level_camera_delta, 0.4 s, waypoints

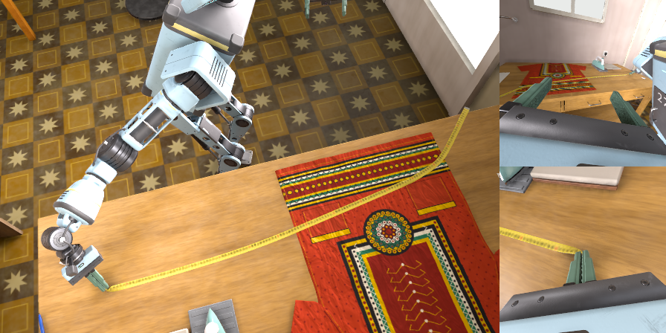R -527 1296 283, 46 74 -49, -73 0 -69, 2. L 196 1030 1123, -9 7 -99, -99 12 9, 110. Camera 1319, -5 88 47, 100 6 0

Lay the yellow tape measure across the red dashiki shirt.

R500500500500501500535 L500500500
